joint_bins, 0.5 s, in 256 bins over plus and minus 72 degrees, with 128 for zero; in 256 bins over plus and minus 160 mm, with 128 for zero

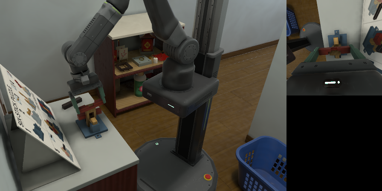R joints 13 41 93 13 54 86, 474 -116 123, -8 21 -98, 95 -28 -14, 99. Torso joints 482. Camera 960 600 738, -62 -56 -55, -68 73 3

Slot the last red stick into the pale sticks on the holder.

128 126 136 131 111 123 206 128
